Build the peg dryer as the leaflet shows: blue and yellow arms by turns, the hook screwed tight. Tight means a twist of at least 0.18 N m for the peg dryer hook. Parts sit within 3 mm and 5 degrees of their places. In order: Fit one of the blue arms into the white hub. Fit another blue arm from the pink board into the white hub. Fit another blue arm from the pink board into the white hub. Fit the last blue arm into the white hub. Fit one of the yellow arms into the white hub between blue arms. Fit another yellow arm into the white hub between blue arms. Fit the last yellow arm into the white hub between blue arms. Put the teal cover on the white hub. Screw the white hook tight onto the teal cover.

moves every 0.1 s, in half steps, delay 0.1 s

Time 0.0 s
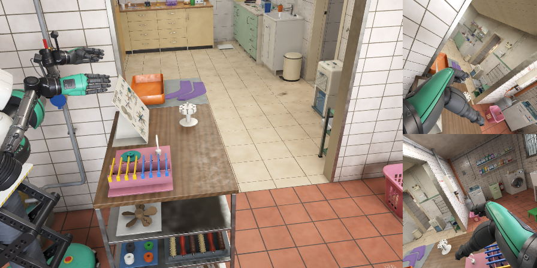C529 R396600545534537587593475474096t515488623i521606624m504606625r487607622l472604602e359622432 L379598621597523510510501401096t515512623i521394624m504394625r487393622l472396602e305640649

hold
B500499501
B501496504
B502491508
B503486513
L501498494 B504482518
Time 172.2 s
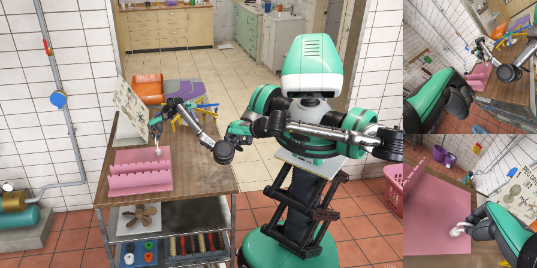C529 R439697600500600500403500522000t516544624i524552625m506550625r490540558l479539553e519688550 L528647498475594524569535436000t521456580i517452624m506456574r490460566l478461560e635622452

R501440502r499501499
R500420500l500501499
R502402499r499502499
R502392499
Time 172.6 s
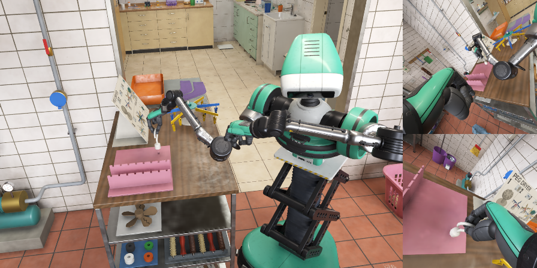C529 R439684600500600500403500522000t516544624i524552625m506550625r490541557l478541551e514680551 L528647498475594524569535436000t521456580i517452624m506456574r490460566l478461560e635622452

R501394502l500501500
R501406502
R500426500
R500448500
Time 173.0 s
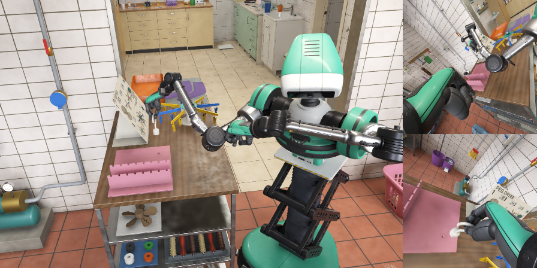C529 R439664600500600500403500522000t516544624i524552625m506550625r490543556l478542551e507669553 L528647498475594524569535436000t521456580i517452624m506456574r490460566l478461560e635622452

R500470500
hold
hold
hold
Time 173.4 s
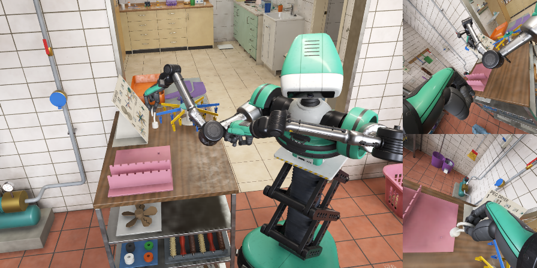C529 R439658600500600500403500522000t516544624i524552625m506550625r490543556l478542551e506667554 L528647498475594524569535436000t521456580i517452624m506456574r490460566l478461560e635622452

B500499499
R500498500 B498495496
B497490491
B495485486
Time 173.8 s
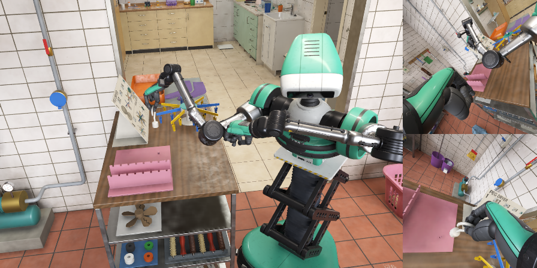C529 R439658603500600500403499523000t516544624i524552625m506550625r490543556l478542551e505666557 L527647500475594524568535435000t521456580i517452624m506456574r490460566l478461560e633622453

B493480480
B490475475
R501500504 B489471470
B487466466
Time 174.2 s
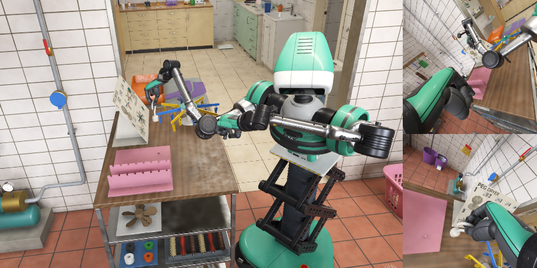C529 R437658624500600500405500530000t516544624i524552625m506550625r490543556l478542551e500666574 L518647516477594526563535431000t521456580i517452624m506456574r490460566l478461560e621622462

B486462462
B484458459
B483455455
B481452452
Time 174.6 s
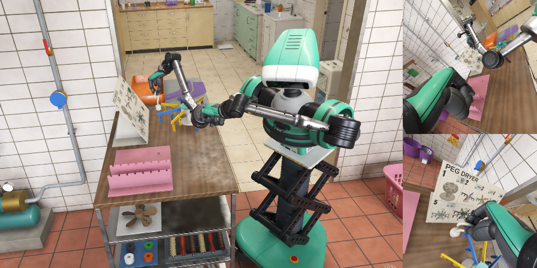C529 R437658661500600500409500541000t516544624i524552625m506550625r490543556l478542551e494666603 L505647544480594528555535424000t521456580i517452624m506456574r490460566l478461560e601622478

B480450450
B479447448
B479446446
B479445445
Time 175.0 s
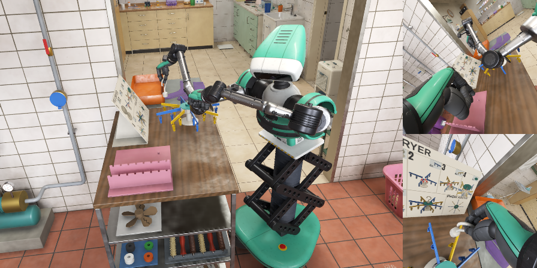C529 R444658707500600500415500553000t516544624i524552625m506550625r490543556l478542551e492666641 L493647582484594531543535417000t521456580i517452624m506456574r490460566l478461560e579622502

B478445445
B478444445
B478445445
B479446446
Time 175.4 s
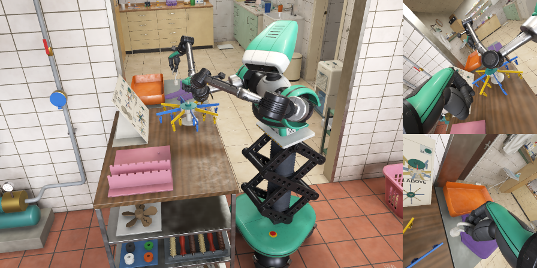C529 R458658755500600500425500566000t516544624i524552625m506550625r490543556l478542551e495666682 L487647623489594533530535411000t521456580i517452624m506456574r490460566l478461560e560622531

B480448448
B481450450
B481452452
B482455455
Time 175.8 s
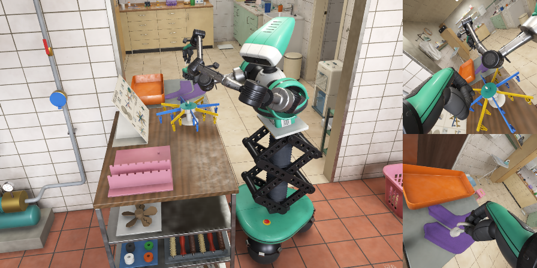C529 R477658796500600500435500576000t516544624i524552625m506550625r490543556l478542551e503666719 L487647661494594534517535408000t521456580i517452624m506456574r490460566l478461560e546622560

B484458459
B486462463
B488466467
B489471471
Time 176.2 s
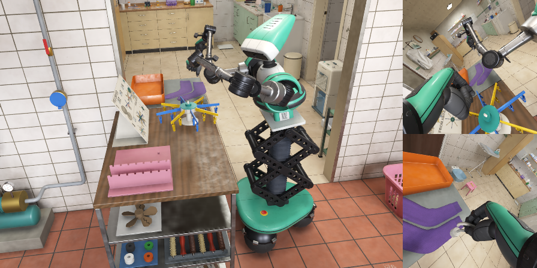C529 R495659825500600500444500583000t516544624i524552625m506550625r490543556l478542551e513666745 L492647690498594534507534406000t521456580i517452624m506456574r490460566l478461560e539622583

B491476475
B493481480
B495485486
L498500494500500500500 B497490491
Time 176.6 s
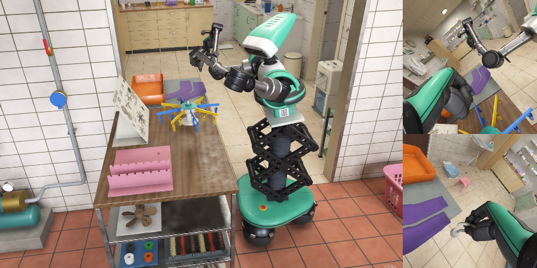C529 R507658840500600500449500586000t516544624i524552625m506550625r490543556l478542551e520666759 L495646705500594535501535406000t521456580i517452624m506456574r490460566l478461560e536622595

hold
hold
L499500496
hold
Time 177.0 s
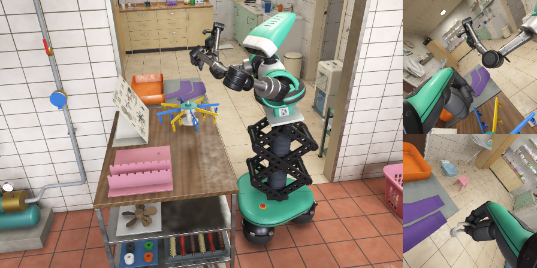C529 R508658841500600500449500586000t516544624i524552625m506550625r490543556l478542551e521666761 L495647707500594534501534406000t521456580i517452624m506456574r490460566l478461560e535622597

hold
hold
hold
hold
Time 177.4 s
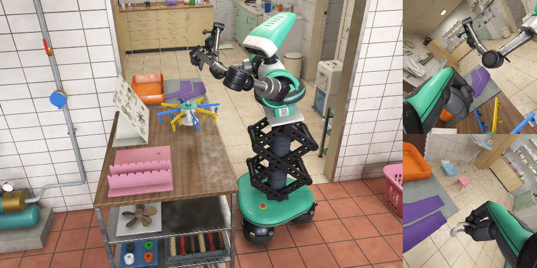C529 R508658841500600500449500586000t516544624i524552625m506550625r490543556l478542551e521666761 L495647707500594534501534406000t521456580i517452624m506456574r490460566l478461560e535622597

R481496494504492502500
R462494488505482504500
R444492481506476505500 L500500500
R437490474507474507500 L499502496502498499500
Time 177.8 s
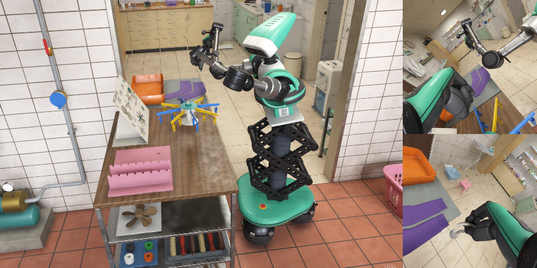C529 R501657839498600503441496581000t516544624i524552625m506550625r490543556l478542551e520666759 L495647707500594534501534406000t521456580i517452624m506456574r490460566l478461560e535622597

R431488466509470506500 L498510484504492499500
R427488456509466506500 L497518472508488501500
R424488446510462507500 L495526459514480502500
R420490437510458507500 L494536447517476503500
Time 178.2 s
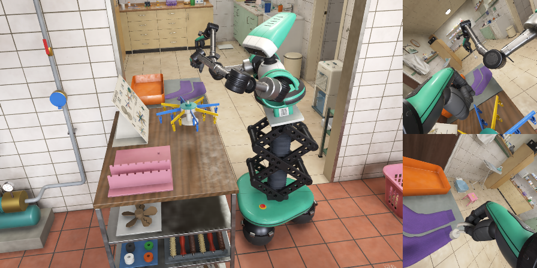C529 R486655831492599508424489564000t516544624i524552625m506550625r490543556l478542551e519666753 L494650702496592539508540409000t521456580i517452624m506456574r490460566l478461560e539624590

R419490425509454506500 L493542439520470503500
R421490414511450505500e498506467 L492546434521468505500
R423490403511448505500e503520476 L492546434521468505500
R426494393511446505500e506532488 L493546436519470506500
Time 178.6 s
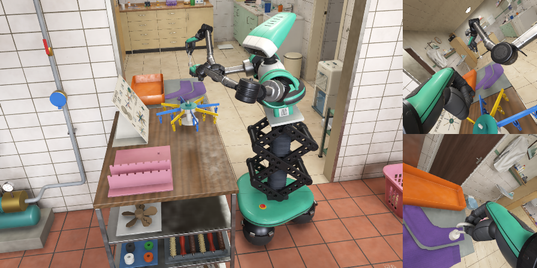C529 R470653815485598512408482534000t516544624i524552625m506550625r490543556l478542551e519668747 L492659690484585550526553419000t521456580i517452624m506456574r490460566l478461560e550631576

R431496382510442503500e508534494 L495546437519468509500
R436498373508440501500e509530499 L495548437519468509500
R445498365506438501500e508528501 L494548443517470510500
R451502360506438501500e510528510 L491548450514474510500
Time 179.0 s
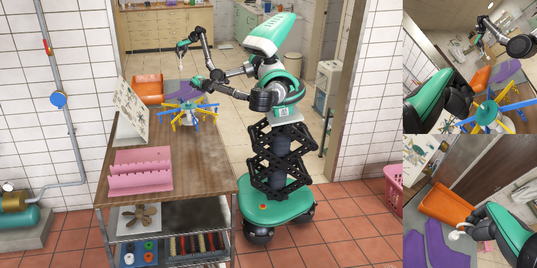C529 R456652789479597512402480493000t516544624i524552625m506550625r490543556l478542551e520674746 L490668678467576556538565434000t521456580i517452624m506456574r490460566l478461560e562637567

R462506358506438498500e510526517 L488548469511478509500
R471506356505440497500e509520523 L482550486507484507500
R482508358504440495500e507514524 L477552509502490503500
R490512359504442495500e505508524 L475552523
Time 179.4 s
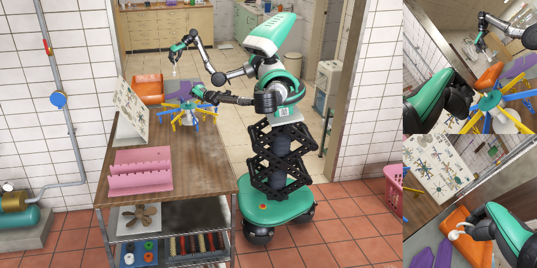C529 R450653760477597508414483453000t516544624i524552625m506550625r490543556l478542551e522678750 L487678675457571556543571443000t521456580i517452624m506456574r490460566l478461560e562637568

R501512364503444493500e503502525 L475544530
R513514370503446490500e501496526 L480538527
R521512379503450490500e499490523 L485526520501500502500
R529512386500452490500e498486518 L492516513
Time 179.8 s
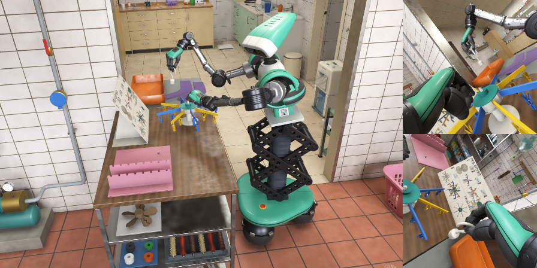C529 R451655733480598504436490423000t516544624i524552625m506550625r490543556l478542551e522677754 L482686680457571556543571444000t521456580i517452624m506456574r490460566l478461560e552636573

R534512397499454488500e498484514 L496508505
R540512408501456487500e498482514
R544512417501460487500e497484512
R545512426499464488500e497484510
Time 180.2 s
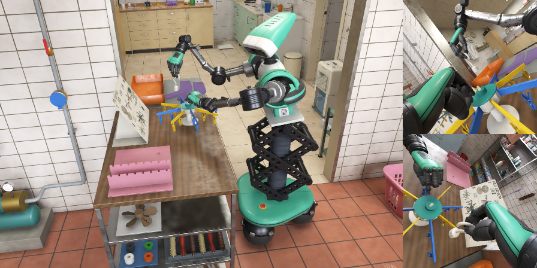C529 R459658713487599501462496407000t516544624i524552625m506550625r490543556l478542551e521673757 L482687681457570556543571444000t521456580i517452624m506456574r490460566l478461560e551637574

R545510436499466488500e497486510
R545508446499468488500e497484510
R545510456499472488500e497486510
R541508461500474490500e499488506
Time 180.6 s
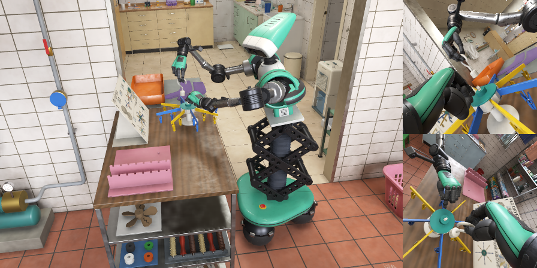C529 R468660701495600499484498401000t516544624i524552625m506550625r490543556l478542551e521670758 L482687681457570556543571444000t521456580i517452624m506456574r490460566l478461560e551637574

R538506468500478490500e499488506
R532506472500482490500e499488506
R519510474e500490507
R506514474e500496500
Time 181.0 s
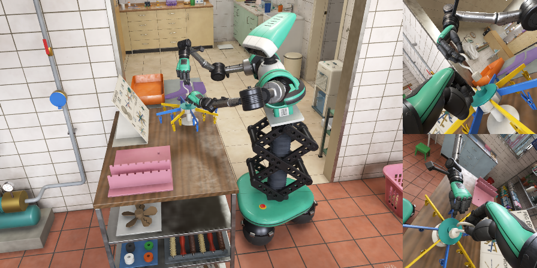C529 R475662695500600500496500400000t516544624i524552625m506550625r490543556l478542551e521668759 L482687681457570556543571444000t521456580i517452624m506456574r490460566l478461560e551637574

R499514478e499504496
R500512486e499506496
R500508493
hold
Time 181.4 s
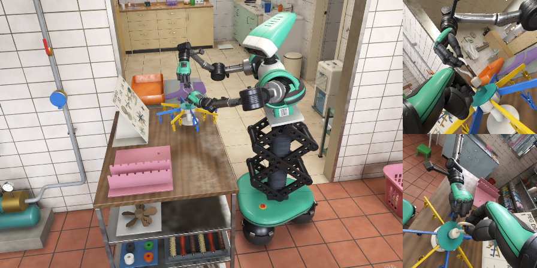C529 R474664692501600499496499400000t516544624i524552625m506550625r490543556l478542551e520668758 L481687681457570556543571444000t521456580i517452624m506456574r490460566l478461560e551637574

hold
hold
hold
R500498503497498502500 L500504503
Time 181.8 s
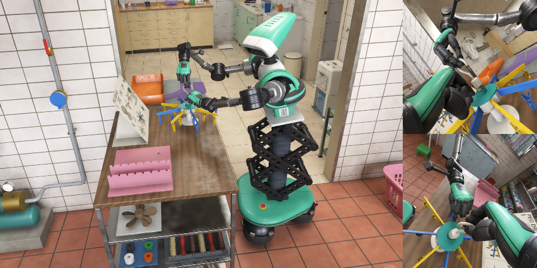C529 R474664692500600499496499400000t516544624i524552625m506550625r490543556l478542551e521668758 L482687681457570556543571444000t521456580i517452624m506456574r490460566l478461560e551637574

R501498504495498503500 L499508506
R501498504495500503500 L498514511e483490514
R500498503495500503500 L496520515e475486523
R500496503495500503500 L497522517e475484523
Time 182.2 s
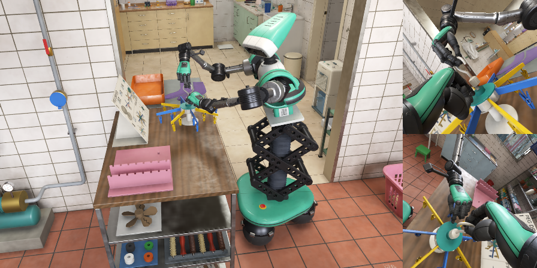C529 R474664692498600496497496400000t516544624i524552625m506550625r490543556l478542551e521670760 L481689683457570556542571444000t521456580i517452624m506456574r490460566l478461560e548635576

R501498504495500503500 L498524514e475496523
R500498503 L499522508
L501518504
L501514502
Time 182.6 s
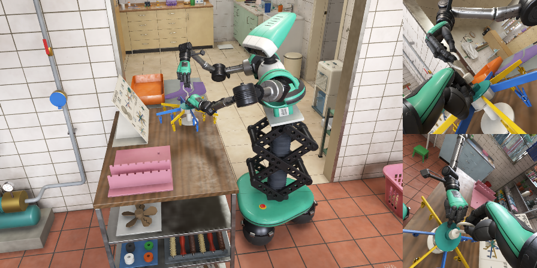C529 R474664693496600494497494400000t516544624i524552625m506550625r490543556l478542551e522671761 L481694685457570557543571444000t521456580i517452625m506456574r490460566l478461560e544635580

L500512500
L500512500
L500514500
hold
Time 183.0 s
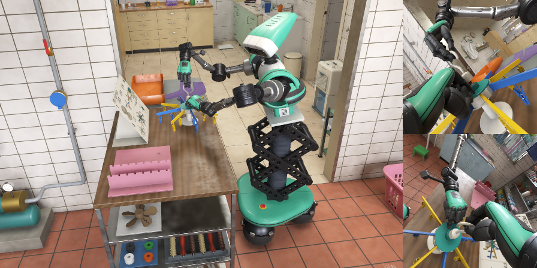C529 R474664692496600494497494400000t516544624i524552625m506550625r490543556l478542551e522671761 L481694685456570557542572444000t521456580i517449625m506456574r490460566l478461560e544636580

L498512501
hold
Li501504499
hold
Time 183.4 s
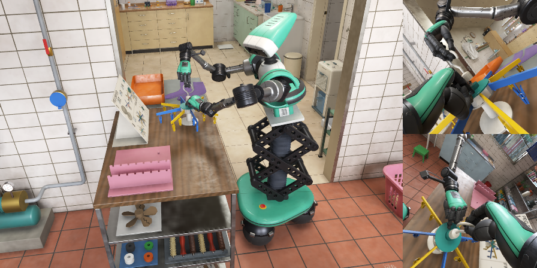C529 R474664692496600494497494400000t516544624i524552625m506550625r490543556l478542551e522671761 L481695685456570557542572444000t521456580i517448626m506456574r490460566l478461560e544636580

R498500501 Li501506498
Li501507498
R497502502 Li501508497
Li501507498
Li501508497
hold
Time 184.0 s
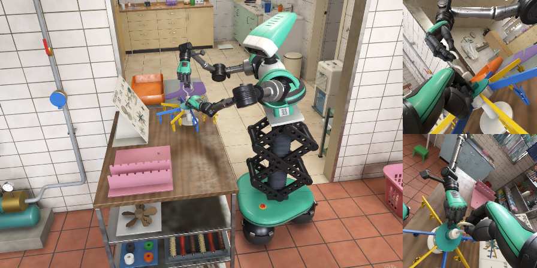C529 R474664693496600494497494400000t516544624i524552625m506550625r490543556l478542551e522671761 L481695685456570557542572444000t521456580i517448626m506456574r490460566l478461560e544636580

Li501509497
Li501507498
hold
R499500498 Li502511496
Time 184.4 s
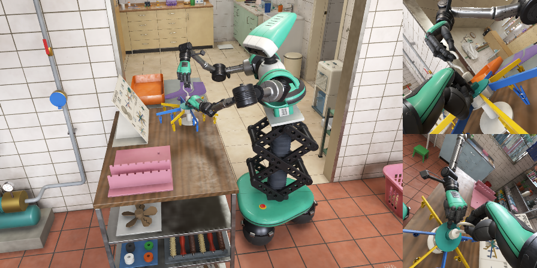C529 R474664693496600494497494400000t516544624i524552625m506550625r490543556l478542551e522671761 L481695685456570557542572444000t521456580i517449626m506456574r490460566l478461560e544636580

hold
R498500497 Li502512496
R498500497 Li502512495
R498500497 Li502512495
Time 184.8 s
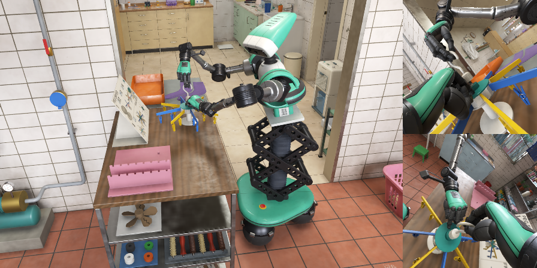C529 R474664692496600494497494400000t516544624i524552625m506550625r490543556l478542551e522671760 L481694685456570557542572445000t521456580i517451625m506456574r490460566l478461560e544636580

R498502497 Li502510496
R499504498 Li502510496
R499506498 Li502512495
R498506501
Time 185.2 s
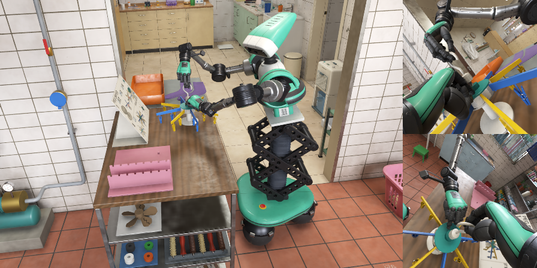C529 R474665692496600494497494400000t516544624i524552625m506550625r490543556l478542551e522671760 L480694685456570557542572445000t521456580i517450625m506456574r490460566l478461560e544636580

R498508501
R498510501
R499508498 Li502513495
R499504498
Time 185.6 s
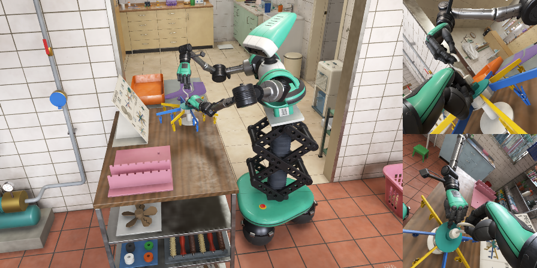C529 R474666692496600494497494400000t516544624i524552625m506550625r490543556l478542551e522672761 L481694685456570557542572445000t521456580i517451625m506456574r490460566l478461560e544636580

Li503514495
hold
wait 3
R499500498t500506498i499497499m500497499r500501499l500500499
Rt500502499i499499500m500498499r500500501l501500500
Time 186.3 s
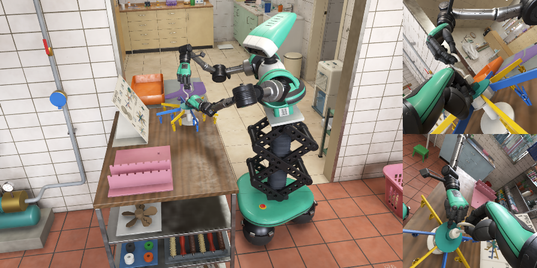C529 R474666692496600494497494400000t515543624i524552625m506550625r490543556l478542550e522672761 L480694685456570557542572445000t521456580i519452625m506456574r490460566l478461560e544636580

Rr500499502l501499502
R499500498m500498499r500499503l501499503
Rt500503499r500499503l501499503 Li501513494
hold
R500500500500508500500
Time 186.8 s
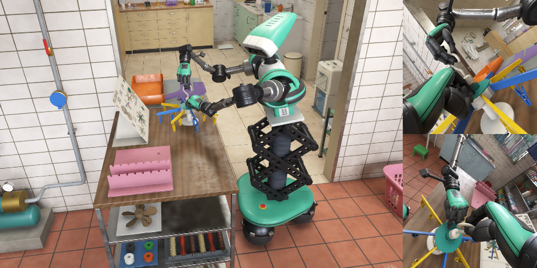C529 R474666692496600494497494400000t515542624i523552625m506550625r490542559l479541554e522672760 L481694685456570557542572445000t521456580i517452625m506456574r490460566l478461560e544636580

R497500500500524500500r500500501 Li503514494
R497502500500542500500 Li503513495
R499500498500556500500l500500501
R499500498501568502500
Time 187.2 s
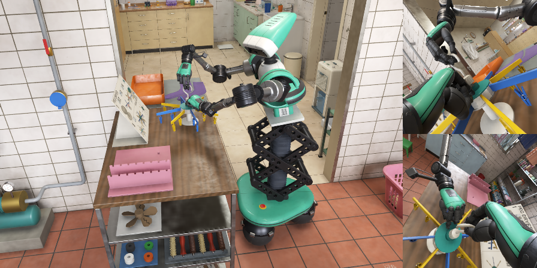C529 R474666692495600495472494404000t515542624i523552625m506550625r490542560l479541554e524674764 L481694685456570557542572445000t521456580i517453624m506456574r490460566l478461560e544636580

R498500497501574502500t500505498i500498499
R498500497501580502500t501510497i499496499m500495498r500500499l500500499 Li502511495
R498500497500584500500t501511496i499496498r500501498l500500498
R496500498500586500500r500501497 Li502512495
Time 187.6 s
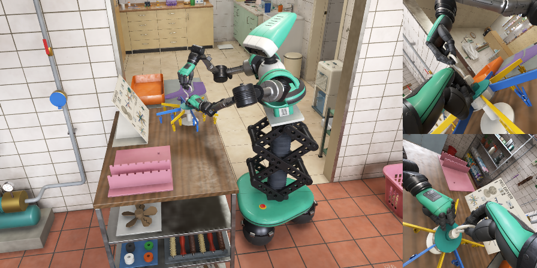C529 R474666692493600498426494433000t515542624i523551625m506549625r490542560l478541554e524674766 L480694685456569557542572445000t521456580i523455624m506456574r490460566l478461560e544636580

R496500498500586500500l500501498
R496500498501586502500r500501498l500501498e481468470 Li497511495
R495500496503588500500m499495497r500501498e478436479 Li500510495
R493500497502588499500e476412480
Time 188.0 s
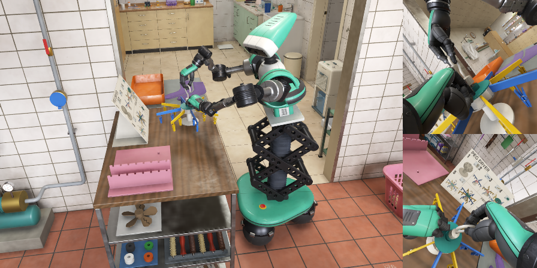C529 R474666692493600502401493487000t515542624i523551624m506549625r490543557l478542552e521668761 L481694685456570557542572445000t521456580i519454624m506456574r490460566l478461560e544636580

R494500499502588499500e479392478
R493502500502588499500e487362472 Li496508496
R492500503503588498500m500496498e500342463 Li495508496
R492496506503570500500e510368463 Li497509496
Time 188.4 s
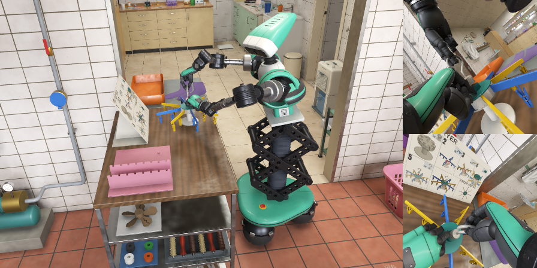C529 R473667691496600506411494545000t515542624i523551624m506549625r490543556l478542551e519643757 L481694685456570557542572445000t521456580i517454624m506456574r490460566l478461560e544636580

R493492505502538499500e512422479 Li501509496
R492492503e507462490
R495492503500504497500e505480497 Li501509496
R495490503e506482501 Li501510496
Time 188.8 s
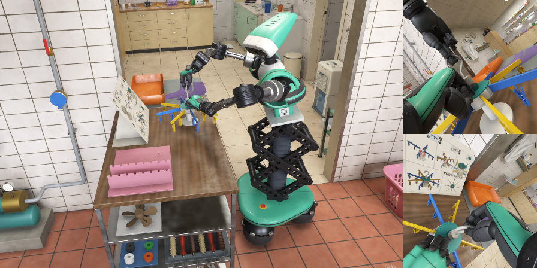C529 R473666692497600507420493559000t515542624i523551624m506549625r490543556l478542551e520632754 L481694685456570557542572445000t521456580i517453624m506456574r490460566l478461560e544636580

Li500508497
R496492501 Li501510496
hold
hold
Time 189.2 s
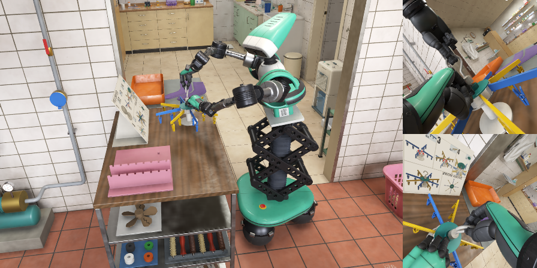C529 R473666692497600507420493560000t515542624i523551624m506549625r490543556l478542551e521631753 L481694685456570557542572444000t521456580i517451625m506456574r490460566l478461560e544636580

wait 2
Li502512495
Rt501504498i500502500m500502499r500499501l501500501
Rt500491500i502513501m500514500r500499504l501497503
Rt500482501i501518502m501519501r500496507l501498507
Rt500481500i500518501m500516500r500498508
Rt500486500m500513500l500500504 Li502512495
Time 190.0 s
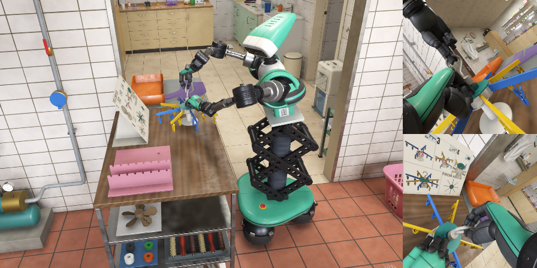C529 R473665692497600507420493560018t515531624i524564626m507564625r490540561l479539556e521631753 L481694685456570557542572444000t521456580i517451625m506456574r490460566l478461560e544636580

Rt500494500m499506500l500500502
Rt500499500i500501500 Li502513495
Rr500500501
hold
Re504488502
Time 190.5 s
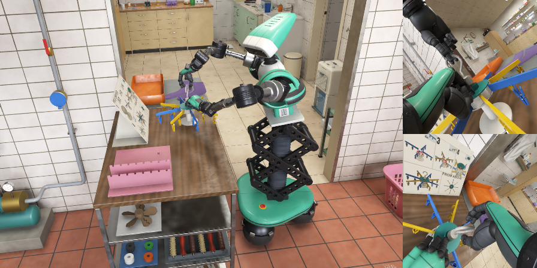C529 R473665692497600507420493560035t515522624i524571625m506572625r490540566l478539559e521631753 L481694685456570557542572445000t521456580i517452625m506456574r490460566l478461560e544636580

R498498501
R498494501e508480501
R500486500e507480500
R499476498e509476499
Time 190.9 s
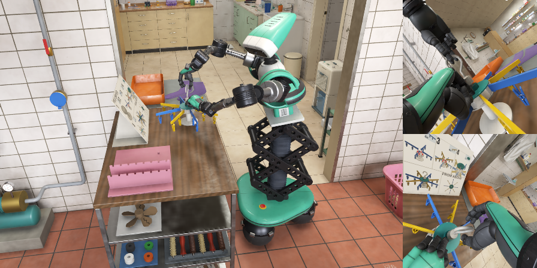C529 R473664692497600507420493560035t515522624i524571625m506572625r490540566l478539559e522627754 L481694685456570557542572445000t521456580i517452625m506456574r490460566l478461560e544636580

R499472498e512472499
R497470500499492498500t500502500i500498500m500497500e513470505 Li503513495
R498474497493458490500t500506499i500497499m500497499r500500499e519470533
R495476493488420479500t500501500i500498500m500498500r500499500e519488565
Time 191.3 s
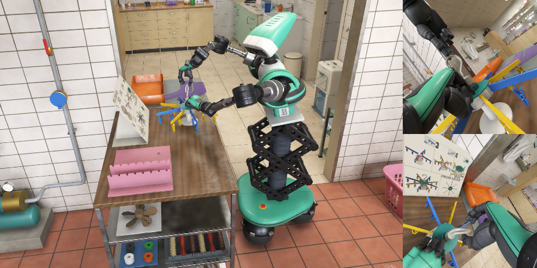C529 R473659692498600506417495556033t515523624i524570625m506571625r490540566l478539559e525621755 L481694685456569557542572445000t521456580i517452625m506456574r490460566l478461560e544636580

R497484495487398472500t500506499i500496499m500497499r500500499e514512574 Li502512495
R498496497491394470500t501513497i499493499m500494498r500500497l501500498
R498500497496394471500t500501500i500499500m500499500r500501500l501500500 Li502512495
R498502494502392469500t500495501i500503501m500502501r500500501l500500501
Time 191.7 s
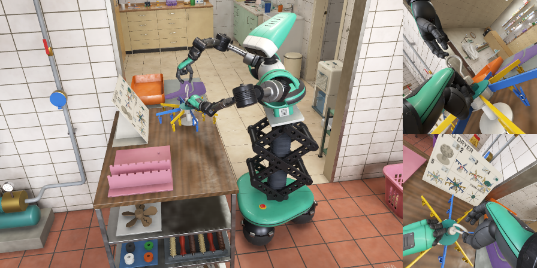C529 R473656691514599504401514491018t515532622i523564624m506566624r490540564l479539558e526626767 L480694685456570557542572445000t521456580i517453624m506456574r490460566l478461560e544636580

R499502496508392470500
R501502494511394475500l500500501e482518461 Li498510495
R505500497508394484500 Li497510496
R507498500504392495500
